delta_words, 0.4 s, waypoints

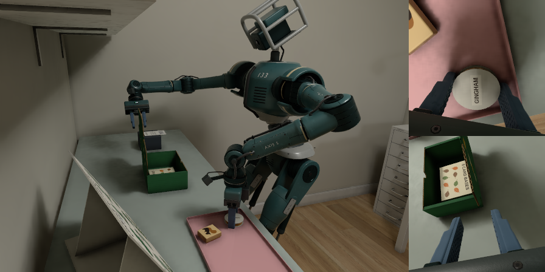R -292 352 1251, 22 71 -67, -96 4 -27, 40. L 98 516 769, 1 100 0, 22 0 98, 59. Base. Camera 532, 0 30 95, 100 -2 0

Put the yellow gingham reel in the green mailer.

R right 0 L right 1 up 31 away 1 tipaway 0 close 4 B500500500
